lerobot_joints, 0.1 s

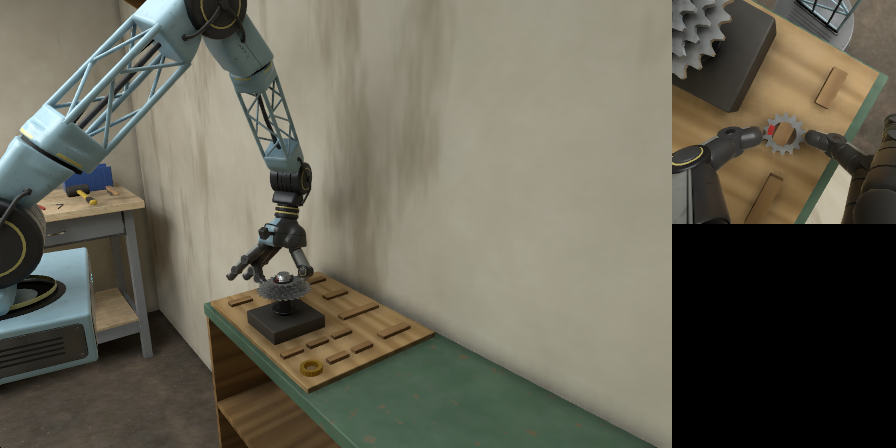R joints -2 40 24 111 -24 52 -82, 570 172 35, -24 -16 -96, -55 84 0, 52, tips 0 -39 161, 30 125 156, 0 37 164, -30 123 159. Torso joints 542. Camera 205 -837 505, 45 85 -28, 88 -47 -2
{"j1.pos": -1.7, "j2.pos": 40.3, "j3.pos": 24.2, "j4.pos": 110.8, "j5.pos": -23.9, "j6.pos": 51.5, "j7.pos": -82.0, "grip.pos": 34, "thumb_x.pos": 0.0, "thumb_y.pos": -38.6, "thumb_z.pos": 161.4, "index_x.pos": 30.3, "index_y.pos": 125.1, "index_z.pos": 156.5, "middle_x.pos": 0.0, "middle_y.pos": 36.5, "middle_z.pos": 163.7, "ring_x.pos": -30.3, "ring_y.pos": 122.7, "ring_z.pos": 158.9, "t1.pos": 542.5}

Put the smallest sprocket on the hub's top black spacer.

{"j1.pos": -1.9, "j2.pos": 40.8, "j3.pos": 23.9, "j4.pos": 110.9, "j5.pos": -24.3, "j6.pos": 50.9, "j7.pos": -81.7, "grip.pos": 34, "thumb_x.pos": 0.0, "thumb_y.pos": -38.7, "thumb_z.pos": 161.3, "index_x.pos": 30.3, "index_y.pos": 125.5, "index_z.pos": 155.9, "middle_x.pos": 0.0, "middle_y.pos": 36.5, "middle_z.pos": 163.8, "ring_x.pos": -30.3, "ring_y.pos": 125.2, "ring_z.pos": 156.5, "t1.pos": 542.5}
